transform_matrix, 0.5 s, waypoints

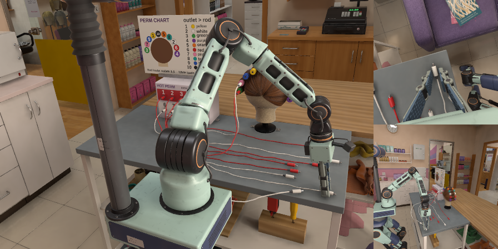R 373 -328 23, -1 -17 -99, -100 1 1, 21. Base. Camera -581 -360 702, 79 44 -43, 45 -89 -8
matrix: -0.008 -1.000 -0.009 0.373 -0.986 0.009 -0.168 -0.328 0.168 0.008 -0.986 0.023; gripper: 0.021
base: 0.000 0.000 0.000

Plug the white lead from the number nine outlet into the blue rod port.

matrix: -0.007 -1.000 -0.010 0.372 -0.986 0.009 -0.167 -0.328 0.167 0.008 -0.986 0.022; gripper: 0.000
